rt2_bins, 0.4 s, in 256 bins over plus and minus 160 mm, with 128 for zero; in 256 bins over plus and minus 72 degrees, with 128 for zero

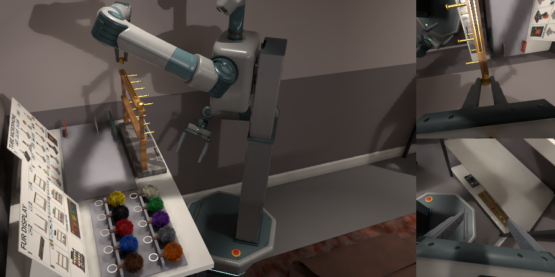R 261 -66 641, 24 55 -80, 96 -22 14, 128. L 575 6 1182, 21 -31 -93, 82 57 0, 27. Base. Camera -170 1527 1828, 17 -82 -54, -97 -23 5

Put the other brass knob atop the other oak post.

0 128 128 128 128 128 128 0 135 116 111 128 128 128 255 128 128 128
